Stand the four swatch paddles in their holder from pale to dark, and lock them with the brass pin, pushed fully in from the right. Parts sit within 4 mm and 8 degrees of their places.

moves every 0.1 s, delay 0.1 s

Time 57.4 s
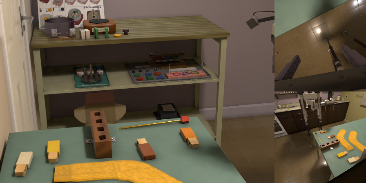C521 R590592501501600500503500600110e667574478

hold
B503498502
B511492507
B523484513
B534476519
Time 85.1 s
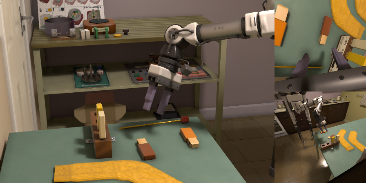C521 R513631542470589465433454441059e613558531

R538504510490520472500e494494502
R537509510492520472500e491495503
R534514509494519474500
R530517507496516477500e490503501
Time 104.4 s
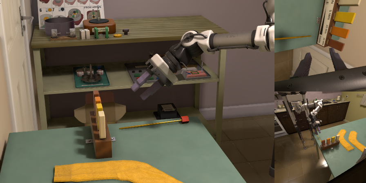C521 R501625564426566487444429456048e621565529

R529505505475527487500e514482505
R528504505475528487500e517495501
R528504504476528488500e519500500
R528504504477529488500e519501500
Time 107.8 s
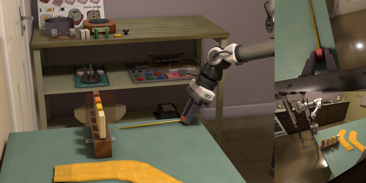C521 R538651568455589492482500598023e637566529

R493487507500494500500
R487477515500489500500
R481471521500485500500
R476472527499481501500
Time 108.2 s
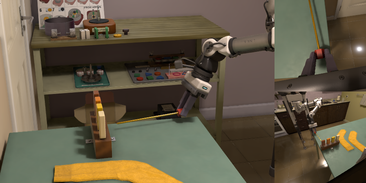C521 R534644573456589487471500596023e631565529

R473477530499478501500
R472485532500477501500
R471490532500477500500e428501519
R471492532499477500500e429503525
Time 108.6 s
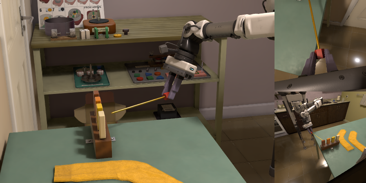C521 R525636584461588474446501584023e605562532

R472492532499477501500e434503530
R472492532499477501500e440504533
R472493531500477501500e445503538
R472493531500477501500e451500540
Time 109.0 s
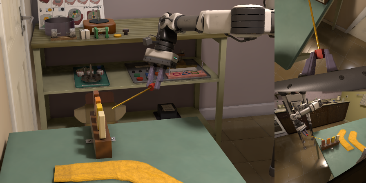C521 R512632599473587460418501558023e577563545

R472492532499477501500e455489546
R468494531499477500500e458491549
R462497530500477500500e461494553
R453503528500477501500e463500558
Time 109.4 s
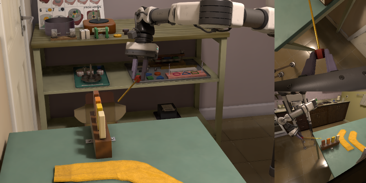C521 R499629612488587452404502527023e558561564

R445505526499478501500e464511563
R445509520499481501500e469520561
R448512515500484501500
R453512509500488502500
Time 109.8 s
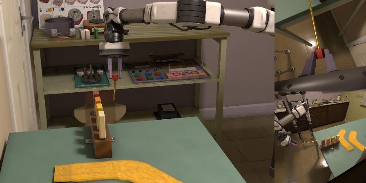C521 R477632623503586449400501496023e543565590

R458514505499492501500
R466513500499496501500
R477511497
R487506496
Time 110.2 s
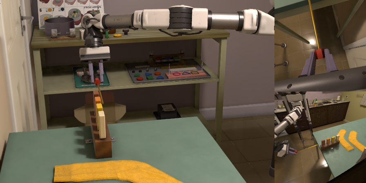C521 R461637625508586449401500484023e538575615

hold
hold
R500501498500500500500
R500500499
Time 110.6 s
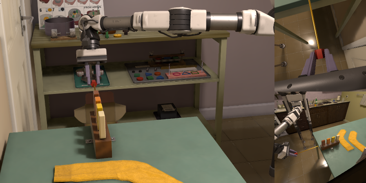C521 R459638625507586449401500485023e538578619

R500502499
R498506497
R497510494
R496512493
